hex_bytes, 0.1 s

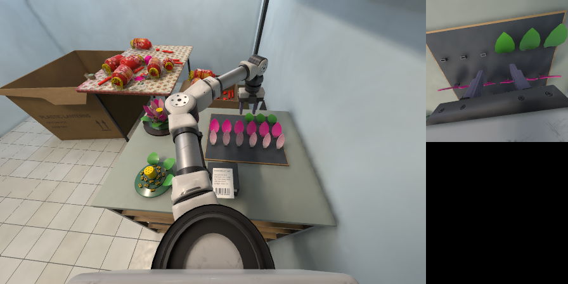R 176 458 586, 2 100 -1, 100 -2 2, 55. Base. Head 0 50. Camera 568, 0 77 64, 100 0 0

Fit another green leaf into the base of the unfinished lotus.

85F8568787FD80A84F807800800800800800
